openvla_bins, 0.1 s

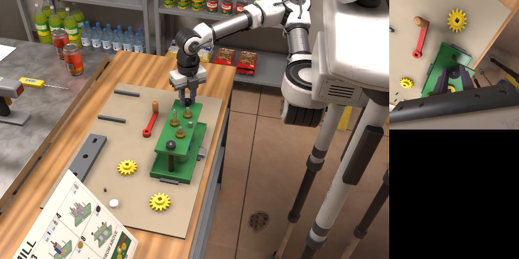R -24 -97 1264, -3 73 68, 88 -30 36, 27. Base. Camera 938, 3 -73 -68

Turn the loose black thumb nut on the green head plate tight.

128 128 128 128 128 128 97 128 128 128
